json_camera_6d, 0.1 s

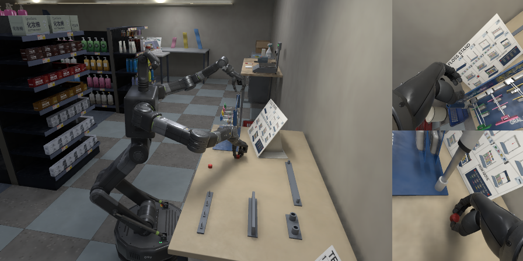R 262 157 1675, -1 92 40, 78 -24 58, 21, tips 15 27 124, 24 62 125, 6 63 125, -10 40 66, -22 39 59. L 300 -287 1889, 8 92 39, -98 0 22, 21, tips 15 -29 125, 23 -65 125, 6 -65 126, -10 -40 66, -22 -39 59. Base. Camera 827, 1 -92 -40
{"right": {"position": [0.262, 0.157, 1.675], "rotation": [-0.629, -0.316, 0.711, 0.778, -0.243, 0.580], "gripper": 0.021, "thumb": [0.015, 0.027, 0.124], "index": [0.024, 0.062, 0.125], "middle": [0.006, 0.063, 0.125], "ring": [-0.010, 0.040, 0.066], "little": [-0.022, 0.039, 0.059]}, "left": {"position": [0.300, -0.287, 1.889], "rotation": [-0.201, 0.396, -0.896, -0.976, -0.002, 0.218], "gripper": 0.021, "thumb": [0.015, -0.029, 0.125], "index": [0.023, -0.065, 0.125], "middle": [0.006, -0.065, 0.126], "ring": [-0.010, -0.040, 0.066], "little": [-0.022, -0.039, 0.059]}, "base": [0.000, 0.000, 0.000]}

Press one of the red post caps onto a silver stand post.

{"right": {"position": [0.262, 0.157, 1.675], "rotation": [-0.629, -0.316, 0.711, 0.778, -0.243, 0.580], "gripper": 0.020, "thumb": [0.015, 0.026, 0.124], "index": [0.024, 0.061, 0.125], "middle": [0.006, 0.062, 0.125], "ring": [-0.010, 0.040, 0.065], "little": [-0.021, 0.039, 0.059]}, "left": {"position": [0.301, -0.287, 1.889], "rotation": [-0.201, 0.396, -0.896, -0.976, -0.002, 0.218], "gripper": 0.021, "thumb": [0.015, -0.029, 0.125], "index": [0.023, -0.064, 0.125], "middle": [0.006, -0.065, 0.125], "ring": [-0.010, -0.040, 0.066], "little": [-0.021, -0.039, 0.059]}, "base": [0.000, 0.000, 0.000]}
